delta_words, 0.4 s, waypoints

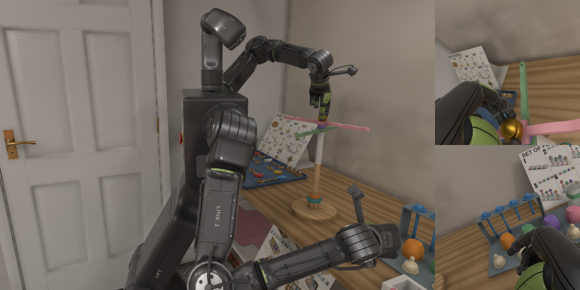R 391 413 661, 7 49 87, 100 -4 -6, 47, tips 15 4 125, 16 89 126, 6 43 74, -10 40 66, -21 39 60. L 397 184 1078, 0 100 0, -44 0 -90, 23, tips 15 -28 124, 24 -67 125, 5 -66 125, -10 -40 63, -21 -39 57. Base. Camera 1383, 0 27 96, 100 0 0

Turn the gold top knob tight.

R near 1 close 1t500500500i500500500m500500500r500500499l500500500 L right 0 cw 13 close 15t503471489i498514496m501515494r500500495l501500497 B500500500
